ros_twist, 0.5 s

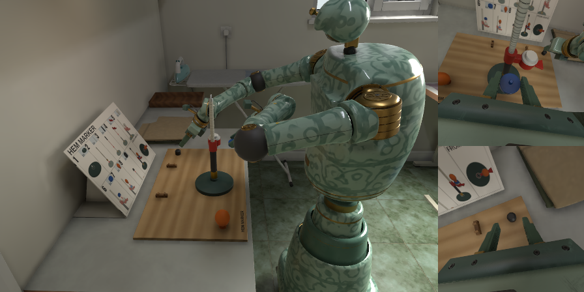R 643 -222 83, 61 -10 -79, -16 -99 0, 48. L 420 -2 205, 75 -8 -65, -11 -99 0, 40. Base. Camera 411 940 713, 6 -87 -49, -100 -5 -3

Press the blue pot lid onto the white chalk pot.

right_twist: {linear: {x: 0.000, y: 0.000, z: 0.000}, angular: {x: 0.00, y: 0.00, z: 0.00}}
right_gripper: {position: 0.048}
left_twist: {linear: {x: 0.127, y: -0.089, z: 0.067}, angular: {x: 0.00, y: 0.01, z: -0.12}}
left_gripper: {position: 0.030}
cmd_vel: {linear: {x: 0.000, y: 0.000}, angular: {z: 0.000}}
